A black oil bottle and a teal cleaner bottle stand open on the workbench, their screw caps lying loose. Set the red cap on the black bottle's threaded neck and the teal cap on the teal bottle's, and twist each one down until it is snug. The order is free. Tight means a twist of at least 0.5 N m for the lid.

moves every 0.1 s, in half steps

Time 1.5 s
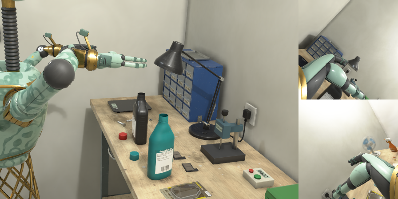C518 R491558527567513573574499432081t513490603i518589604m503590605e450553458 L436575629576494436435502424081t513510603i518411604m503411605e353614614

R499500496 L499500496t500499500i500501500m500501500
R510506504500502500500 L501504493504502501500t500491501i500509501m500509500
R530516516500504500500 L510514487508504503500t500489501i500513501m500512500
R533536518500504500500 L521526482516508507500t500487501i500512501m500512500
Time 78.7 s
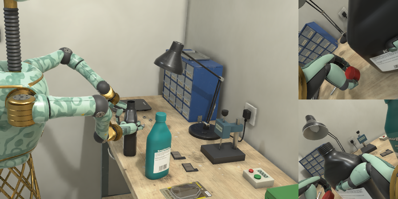C518 R489641593502518598600500498053t512505606i518571607m503570606e463594516 L480654621501600500413501450032t513484604i518439605m503441605e413581623

L501402473500474500500
L504402470500472500500
L506404469500470500500
L506404469500470500500
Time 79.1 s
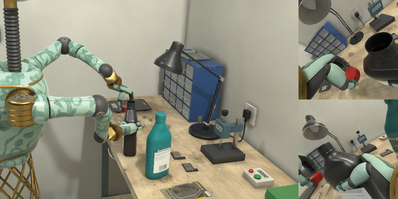C518 R489641593502518598600500498053t512505606i518571607m503570606e463594516 L482630615501600500428501431031t513484604i518439605m503441605e414569619

L507402467500470500500
L508406460500470500500
L511416452500468500500
L516438439500468500500
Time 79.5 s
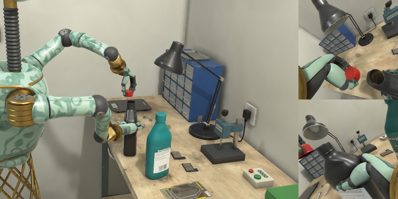C518 R489641593502518598600500498053t512505606i518571607m503570606e463594516 L485611606500600500446500416031t513484604i518439605m503441605e418559609

L518460431500470500500
L516480436500478500500
L510492453500486500500
L504498476500492500500
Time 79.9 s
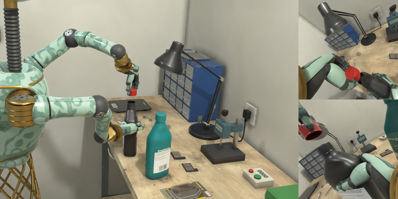C518 R489641593502518598600500498053t512505606i518571607m503570606e463594516 L489607594500600500460500409031t513484604i518439605m503441605e426557597

hold
hold
hold
L494514497
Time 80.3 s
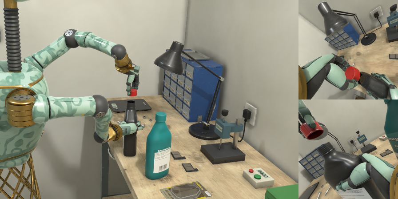C518 R489641593502518598600500498053t512505606i518571607m503570606e463594516 L488607594500600500460500408031t513484604i518439605m503441605e427557596

L494528494
L494530494
L496524496
L497514497
